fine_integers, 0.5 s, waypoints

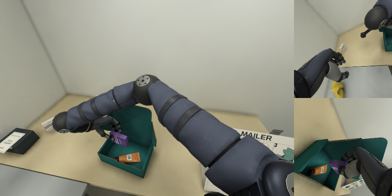R 504 -69 167, -44 -39 -81, 67 -74 0, 14, tips 16 30 125, 21 59 126, 4 59 125, -12 57 122, -28 55 110. L 471 280 311, 4 -1 -100, -98 21 -4, 31, tips 15 -24 125, 21 -70 125, 4 -70 125, -13 -71 121, -27 -73 109. Base. Head -28 38. Camera 127 -41 660, 70 -37 -62, -47 -88 0
50383,-6925,16679,26082,10030,-8460,1350,1568,3031,12458,2092,5862,12609,370,5901,12546,-1233,5734,12192,-2801,5481,10963,47116,28036,31095,-19600,24213,-544,3095,1541,-2384,12469,2112,-6960,12537,380,-7000,12539,-1252,-7079,12116,-2746,-7260,10874,0,0,0,-4899,6622

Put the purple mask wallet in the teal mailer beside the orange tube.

51576,-8293,11203,26095,10028,-8416,31,1557,4275,12133,2042,4972,12314,375,5770,12503,-1199,5462,12093,-2796,5487,10962,47105,28047,31082,-19602,24214,-546,3097,1531,-2355,12468,2105,-6926,12534,385,-6944,12538,-1250,-7084,12113,-2752,-7223,10922,11,0,3,-4876,6630
